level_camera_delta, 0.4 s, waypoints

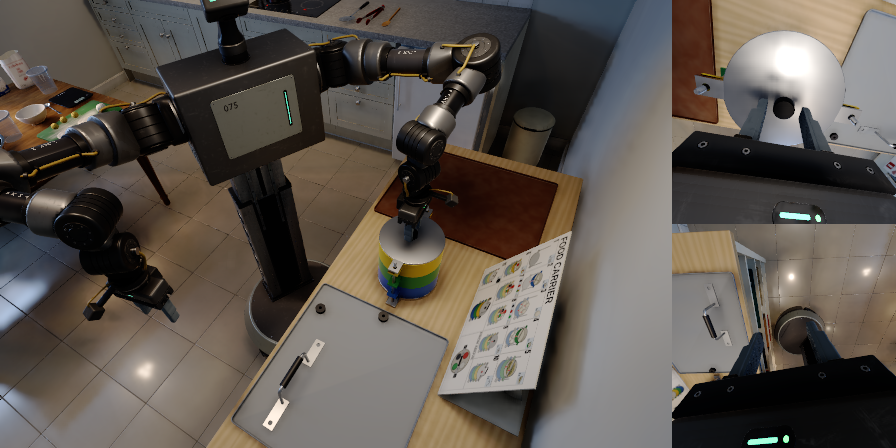R -434 721 411, 0 100 0, -95 0 32, 60. L 150 799 675, 1 100 0, -51 0 -86, 45. Base. Camera 1013, -5 75 66, 100 7 0

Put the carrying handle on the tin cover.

R500500500500500500500 L500474500500500501500 B500500500
